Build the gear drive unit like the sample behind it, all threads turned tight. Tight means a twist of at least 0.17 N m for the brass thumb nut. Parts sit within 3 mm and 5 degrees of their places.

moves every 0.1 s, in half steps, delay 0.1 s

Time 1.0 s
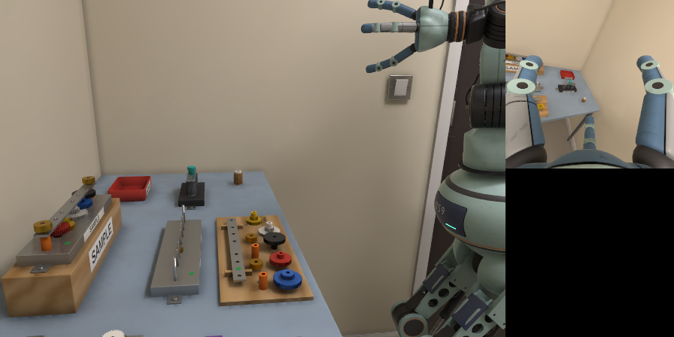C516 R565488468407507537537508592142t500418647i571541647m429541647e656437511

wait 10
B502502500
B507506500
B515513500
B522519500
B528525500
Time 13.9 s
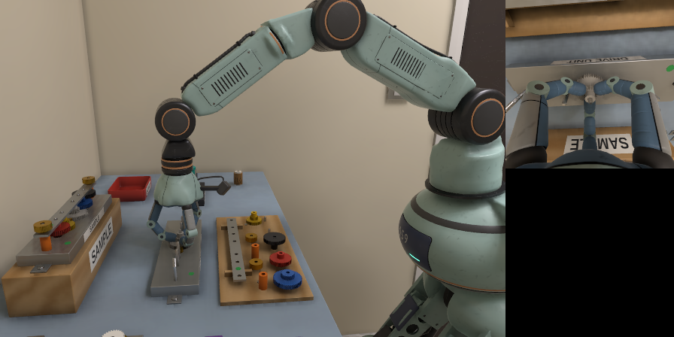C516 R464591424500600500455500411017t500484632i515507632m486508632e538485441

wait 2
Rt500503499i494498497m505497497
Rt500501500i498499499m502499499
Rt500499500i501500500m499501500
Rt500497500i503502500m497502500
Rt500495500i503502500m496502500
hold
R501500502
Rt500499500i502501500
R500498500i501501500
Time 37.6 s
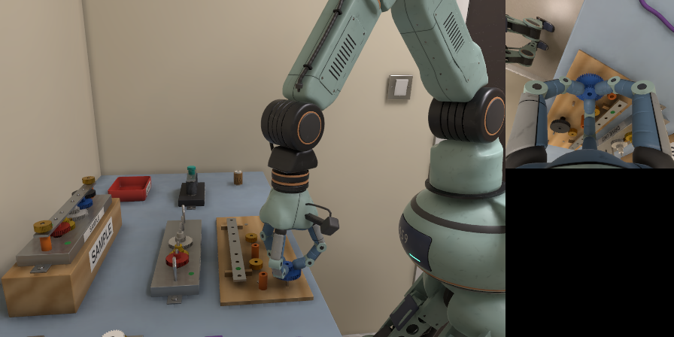C516 R514585394500600500401500488017t500483632i515508632m486507631e563460429

R427452553
R413464565500502500500
R407474570500504500500
R408484571
R407488572
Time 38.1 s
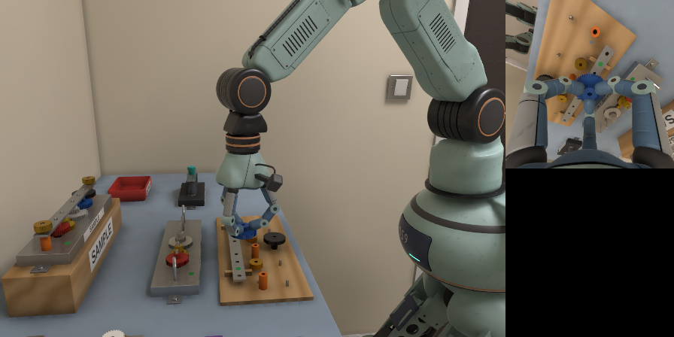C516 R491576411500600499400500491017t500483632i515508632m486507631e557462438

R406494571501502502500
R406500571501504502500
R415506563
R427510556501502502500
R447514540
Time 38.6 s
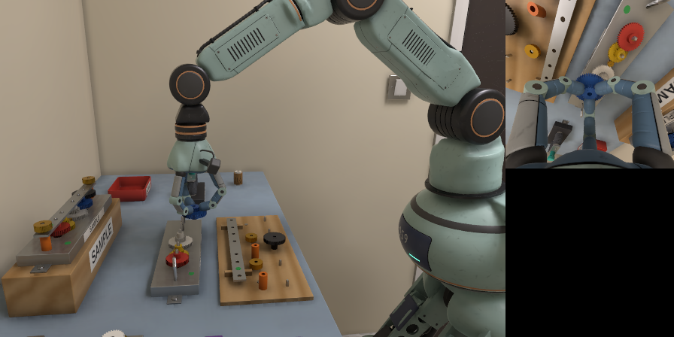C516 R466576430500600500400500493017t500483632i514508632m486507631e544475445

R469516522500502500500
R488514510
R497510503501500502500
R500506500
hold
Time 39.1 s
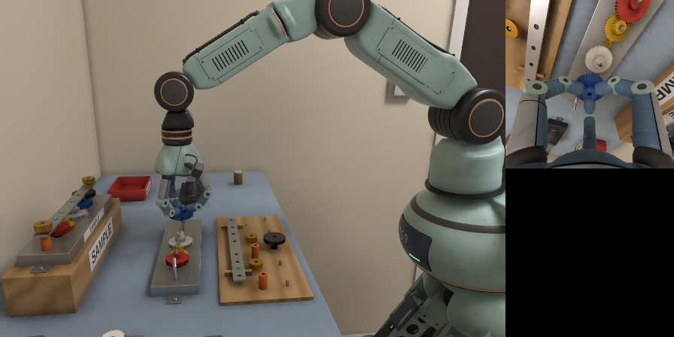C516 R463579432500600500400500494017t500483632i514508632m486507631e541479446

hold
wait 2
R500502500
R498506501
R498508501
R500510500
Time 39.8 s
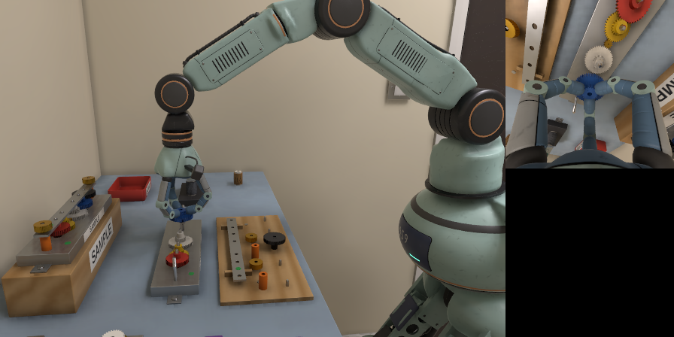C516 R463581432500600500400500494017t500483632i514508632m486507631e540480446

R500512500
R500512500
R500510500
R500510500i494496496m505497497
R500510500
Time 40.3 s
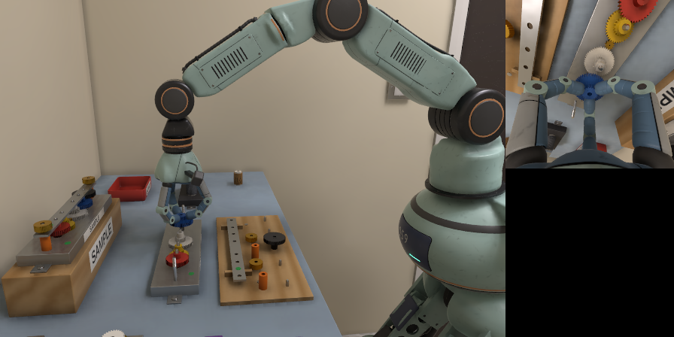C516 R463584432500600500400500494017t500483632i515508632m486507632e539481446

R500510500
R500510500
R500512500
R500512500
R500510500
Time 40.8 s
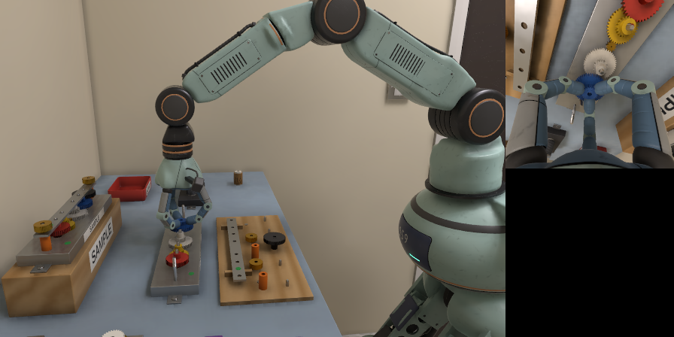C516 R463587432500600500400500494017t500483632i515508632m486507632e539482446

R500510500
R500512500
R500512500
R500510500
hold
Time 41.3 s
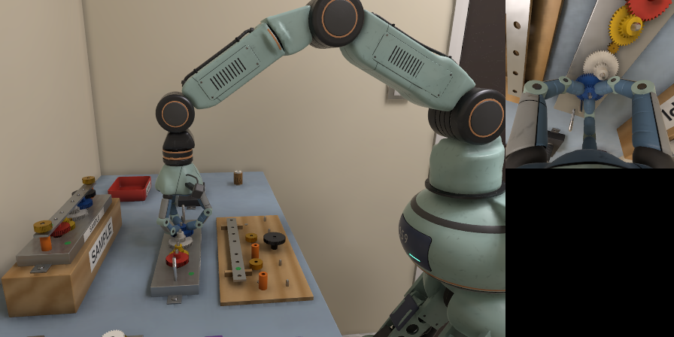C516 R463589432500600500400500494017t500483631i515508631m486507631e538484446

R500500500
hold
hold
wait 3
Rt500502498i496498498m503498498
Rt500501500i499500500m501500500
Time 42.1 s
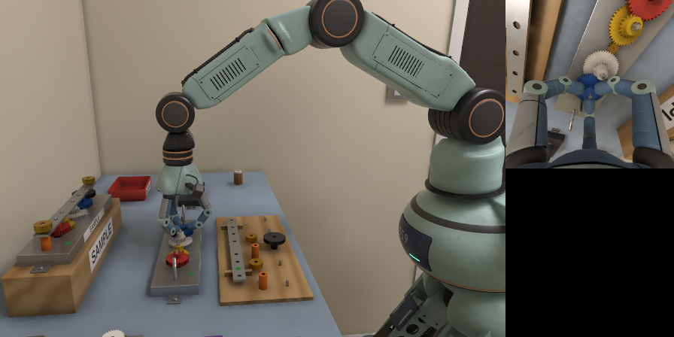C516 R463589432500600500400500494017t500483631i515508632m486507632e538484446

Rt500498500i501501500m499501500
Rt500496500i503502500m497502500
R500500500t500496500i503502500m497502500
hold
hold
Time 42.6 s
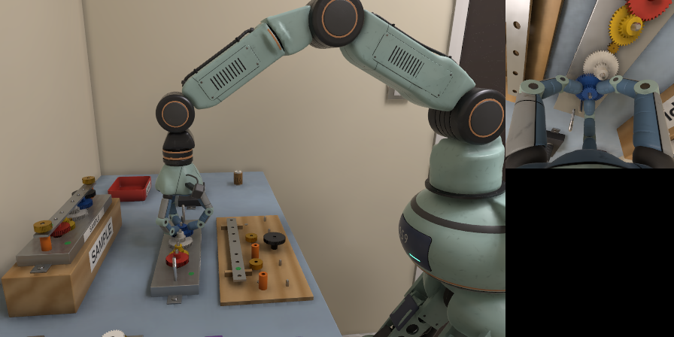C516 R463589432500600500400500494025t500478632i518510632m483509632e538484446

Rm498501500
R500496500
R500486500
R504468499498500507500i501500500
R514446499495500522500i501501500
R539436497494500533500t500499501m499501501
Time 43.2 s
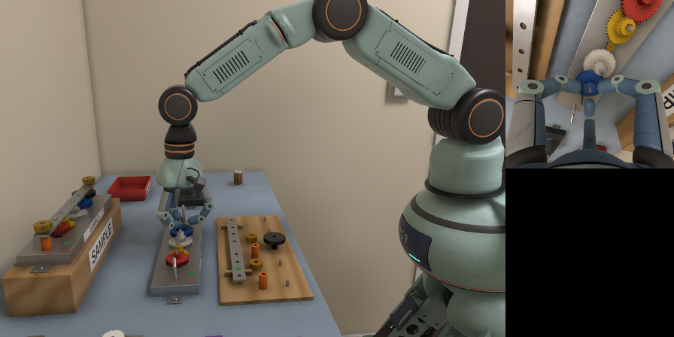C516 R465580432489599497401489494027t500478632i519511632m481510632e543476446

R576448493492500538500i501501501
R605468487492500535500
R620492486494500525500
R621514485497500513500
R616528484500500497500
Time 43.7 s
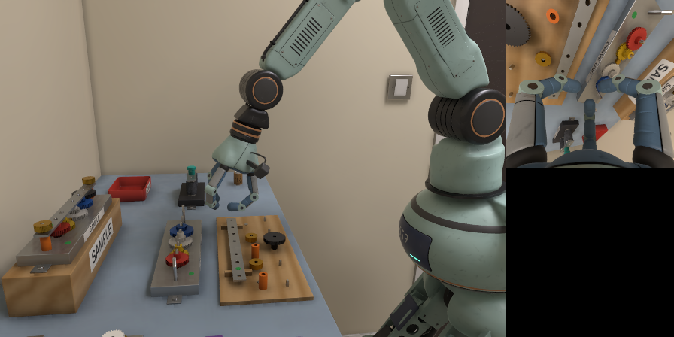C516 R490576429466594492406465495029t500477633i520511633m481511633e567452448

R607534486502500483500
R588536488506500469500
R564536490508500462500
R535530492509500460500
R515522496507500464500
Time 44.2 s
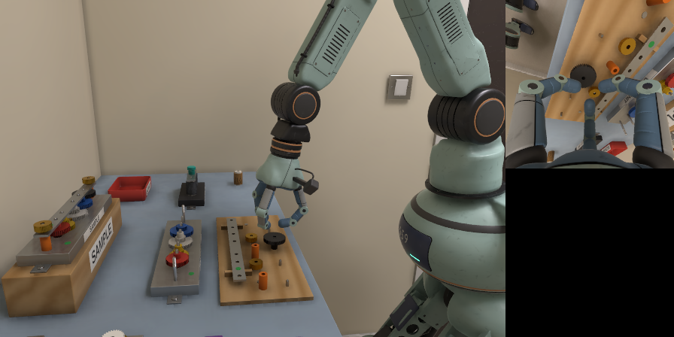C516 R511585426491600498401491494029t500477633i520511633m481511633e567453445

R503510497504500479500
hold
hold
hold
R501508502t500491500i508505500m492505500
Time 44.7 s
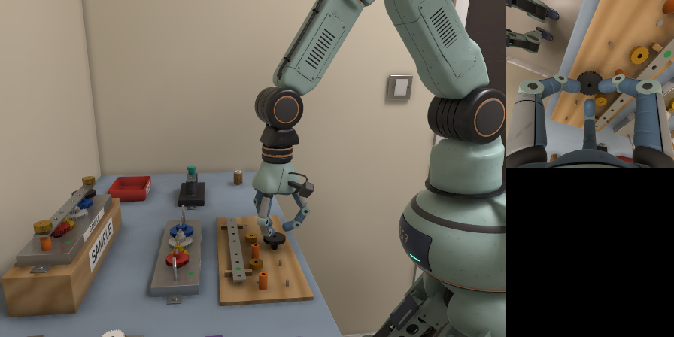C516 R512586426500600500400500494030t500477633i520511633m480511633e564455444

R501516502
R500524500t500493500m493504500
R500528500
R500522500
R500512500
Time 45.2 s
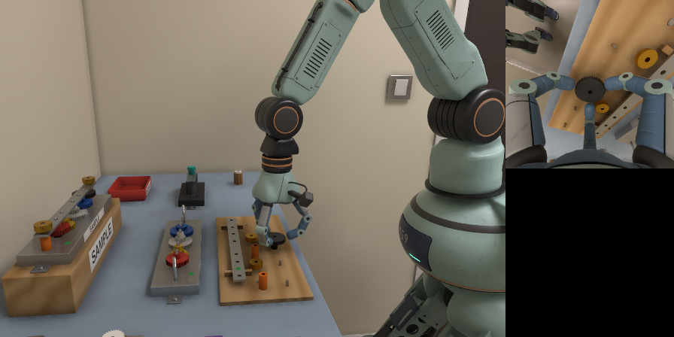C516 R512592426500600500400500494048t500468633i528516633m472516633e560458443

R500506500
hold
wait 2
Rt500504500i496497500m504498500
hold
Ri495497500m505497500
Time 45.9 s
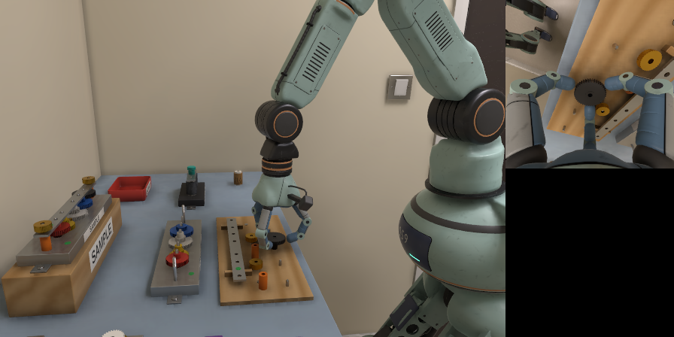C516 R512592426500600500400500494044t500470633i526515633m474515633e560458443

Rt500507500i495497500m505497500
Rt500502499i498499499m501499499
Rt500504498i496498497m504498497
Rt500505496i493496495m507496495
Rt500506497i492495495m508495495
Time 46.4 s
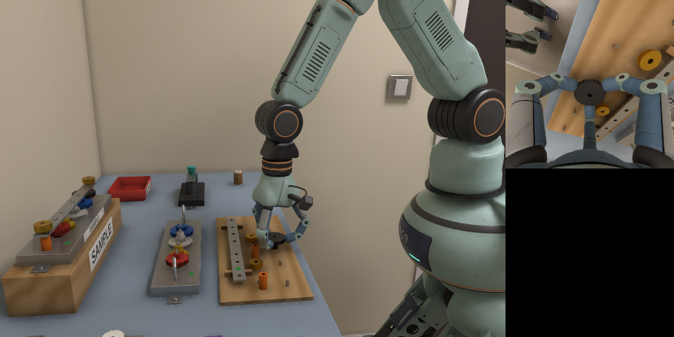C516 R512592426500600500400500494038t500473632i523513632m476514632e560458443

R500494500i493496496m507495496
R502482499i493496497
R493466503
R478450508m507496497
R450444514500502500500
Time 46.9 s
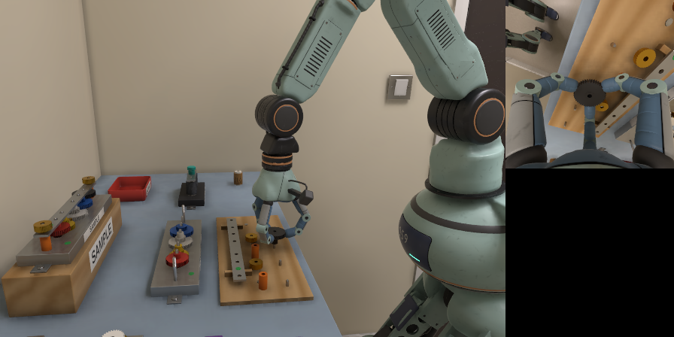C516 R510585427500600500400500494038t500473632i523513632m476514632e563455444

R419450524
R397462529500504500500
R391474531
R390484532500502500500
R388492533500502500500
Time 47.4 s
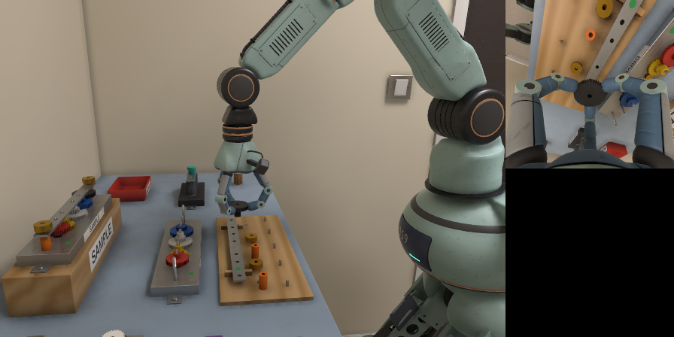C516 R487576433500600499400500496038t500473632i523513632m476514632e554463448

R396502530501504502500
R412508525
R435514519501502502500
R460516511500502503500
R481516505
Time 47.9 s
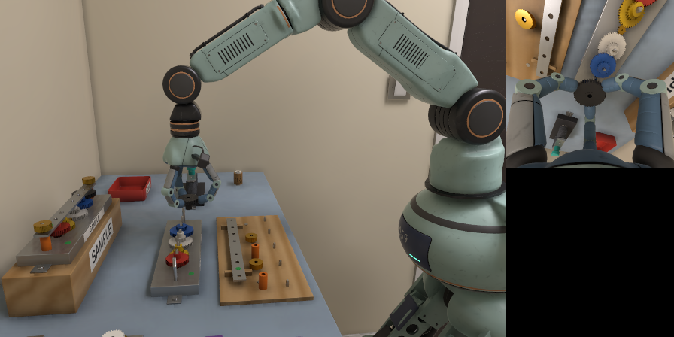C516 R464578440501600500400501499038t500473632i523513632m476514632e541478450

R493512501
R499506498
R500502500
hold
hold
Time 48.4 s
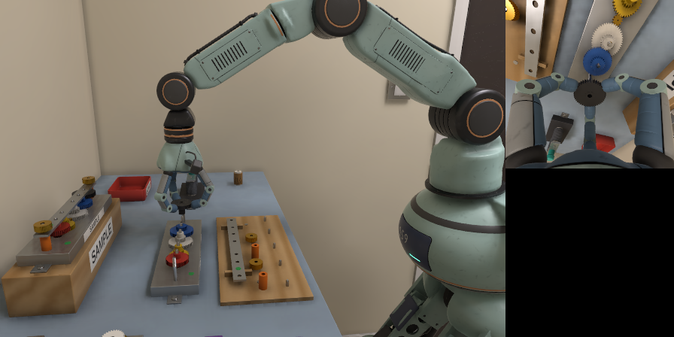C516 R462580440499600500400499499038t500473632i523513632m476514632e540479450

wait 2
R500502500
R500506500
R500510500
R500510500
R500510500
R500512500
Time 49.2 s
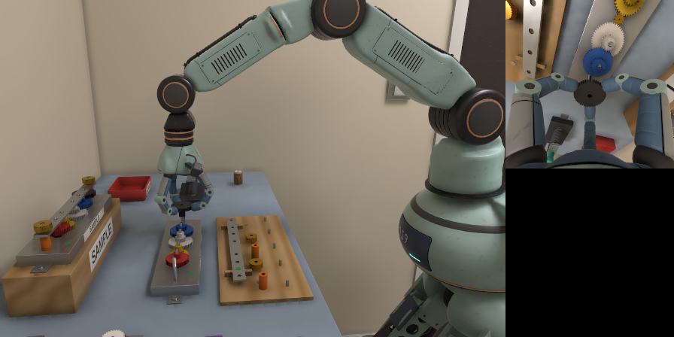C516 R462582440500600500400500499038t500473632i523513632m476514632e540480450

R500514500
R500512500
R500510500
R500510500
R500512500
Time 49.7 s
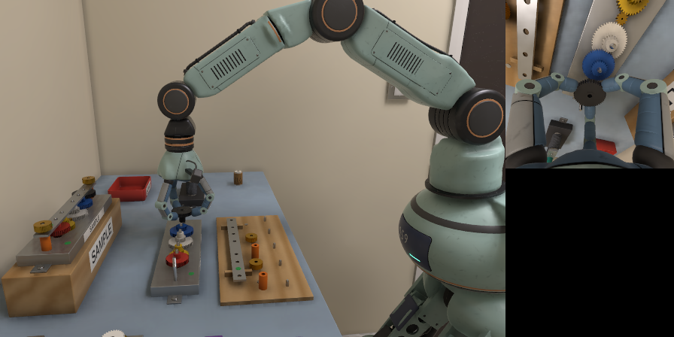C516 R462585440500600500400500499038t500473632i523513632m476514632e539481450

R500512500
R500512500
R500512500
R500512500
R500512500
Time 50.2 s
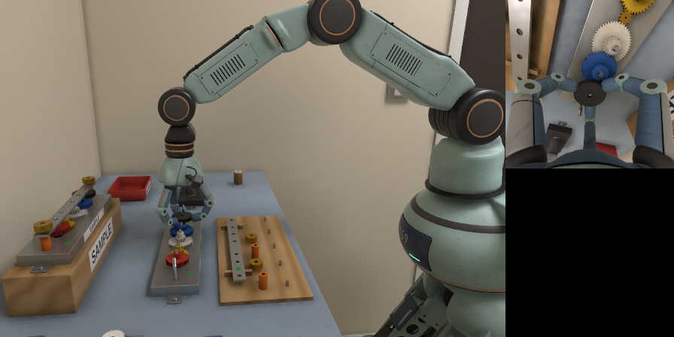C516 R462588440499600500400499499038t500473632i523513632m476514632e538483449

R500510500
R500508500
hold
R500500500
hold
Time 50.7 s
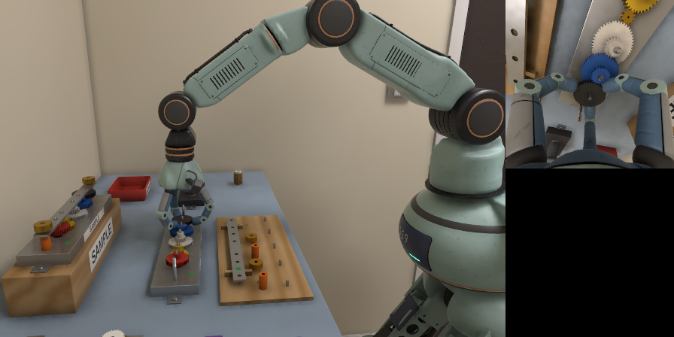C516 R462589440499600499400499499038t500473632i523513632m476514632e538483449

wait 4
Rt500505498i495498499m505497498
Rt500502499i498499499m502499499
Rt500499500i501500500m499500500
Rt500497500i503501500m498501500
Rt500496500i503501500m497501500
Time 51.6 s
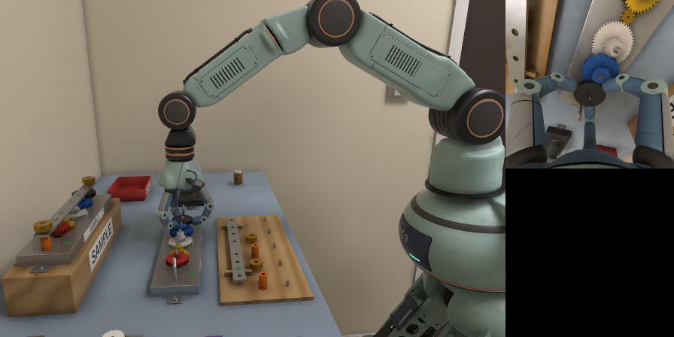C516 R462589440499600499400499499041t500472633i524514631m475515632e538483449

R501500502m498501500
Rt500499500m499501500
R500500500i501501501
hold
R500490500
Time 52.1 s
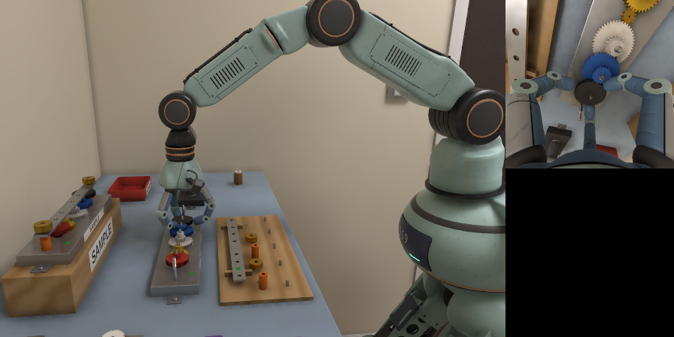C516 R463589440499600500400499499045t500469633i526515631m473516633e538483450

R500476500500500503500i501501501
R504454499497500515500t500499500
R513434494494500528500
R535420482492500538500
R557422469491500540500i501500500
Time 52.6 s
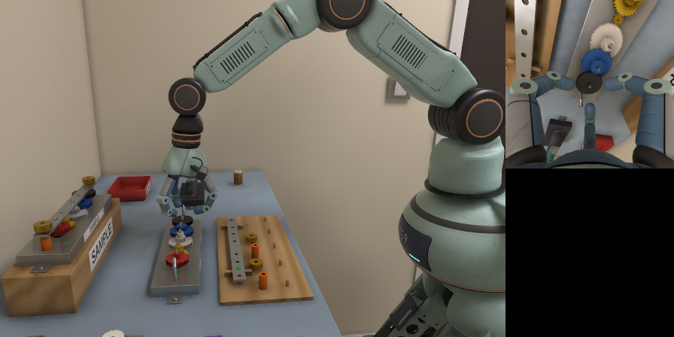C516 R465576438481598495402481499047t500468633i527516632m473516633e550467450

R579442457492500535500
R590470449494500525500
R594498445497500515500
R593520443500500503500
R587542445503500487500
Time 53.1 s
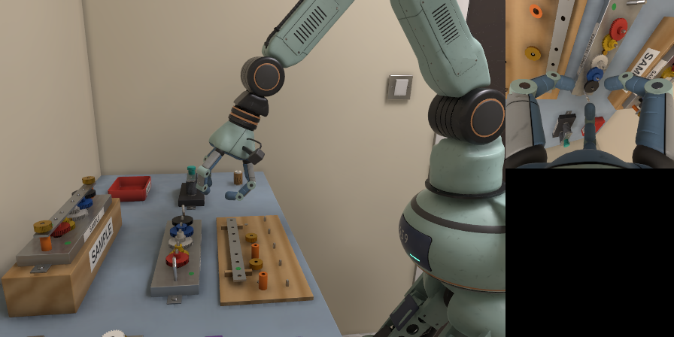C516 R486568426460591491408460501047t500468633i527515632m473516633e571450447

R576556451504500476500
R554566465506500467500
R532564476509500460500
R513550487507500458500
R502532493506500462500
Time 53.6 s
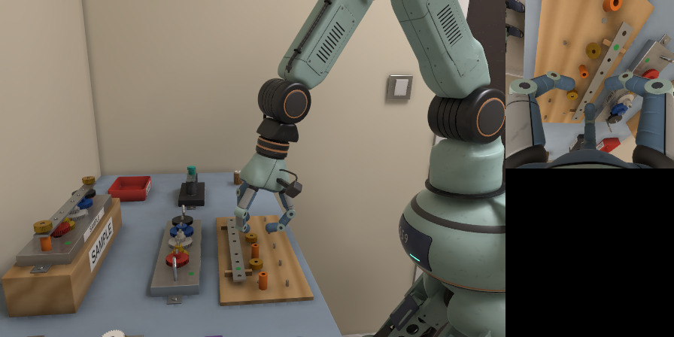C516 R502584417490599498401490499047t500468633i527515632m473516633e562457440

R500516497502500478500
R500504500
hold
hold
R498502501t500505500i495497500m505497500
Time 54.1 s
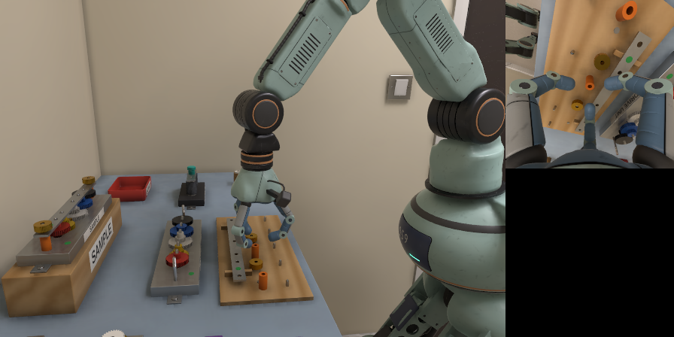C516 R503586416500600499400500499047t500468633i527515632m473516633e558461439

R498506501t500511500i490494500m510494500
R500510500i490495500
R500514500t500505500i496498500m504497500
R501520502t500502500i497498500m503498500
R501524502t500502500i498499500
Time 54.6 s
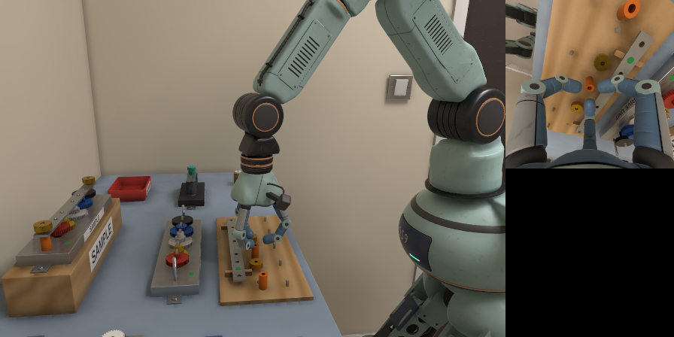C516 R502589416500600499400500499027t500479633i518511633m482511633e556462439

R500520500t500498500i499500500m501500500
R499512498t500501499i496498498m504498498
Rt500499500i499500500m501500500
Rt500503499i498498499m503498499
Rt500505498i496497497m504497497
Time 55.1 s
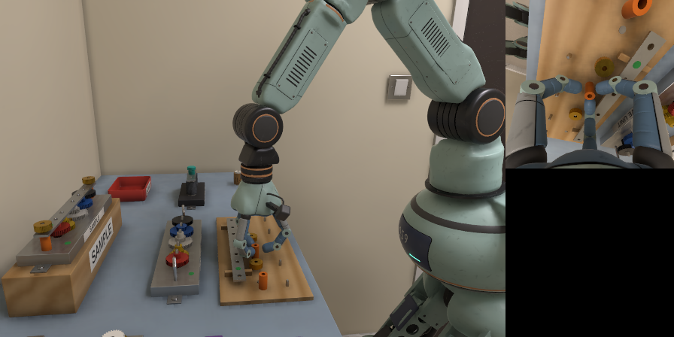C516 R502593416500600499400500499022t500479632i515509632m485509632e555464438

Rt500502501i501500501m499500501
Rt500504501i497499501m503498501
Rt500503501i498499502m502499502
Rt500504500i496498500m504498500
Rt500504500i496498500m504498500
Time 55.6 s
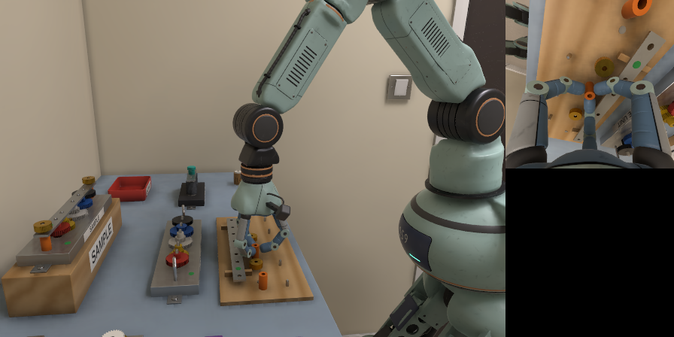C516 R502593416500600499400500499013t500485632i513507633m488507633e555464438

Rt500500499i499499499m501499499
Rt500502498i496498497m504498497
Rt500504497i494496495m507496495
Rt500505497i493496495m507496495
Ri494497496
R500490500
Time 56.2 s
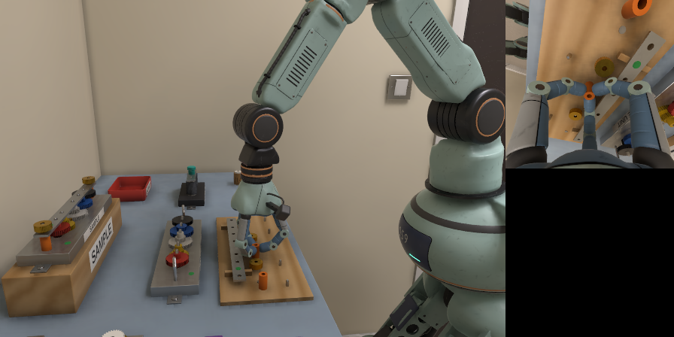C516 R502593416500600499400500499010t500486632i511506632m489506632e555464438

R500476503
R489456512502504499500
R470442524502508499500
R445442544500514500500
R424450561500520500500
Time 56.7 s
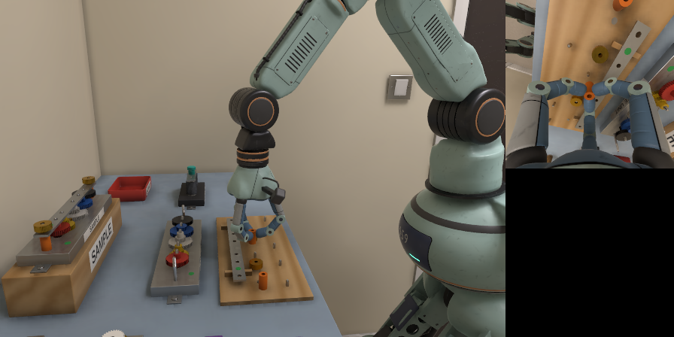C516 R498582420500600500400500503010t500486632i511506632m489506632e558460442

R416462570500522500500
R411472571500524500500
R411484574500524500500
R409492575501524502500
R419500568501524502500
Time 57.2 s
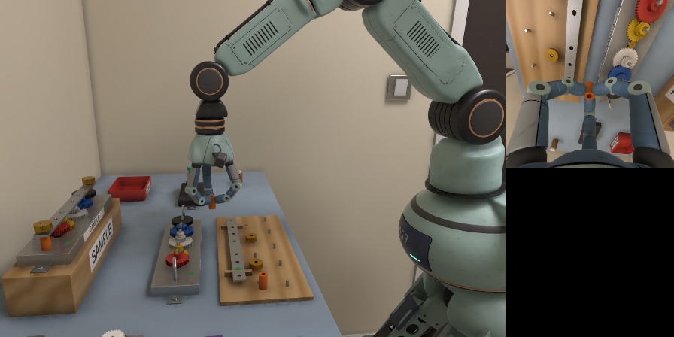C516 R472574441500600499404500527010t500486632i511506632m489506632e547469451

R433508554501524502500
R456512535501518502500
R478514518501510502500
R492512506
R498512501
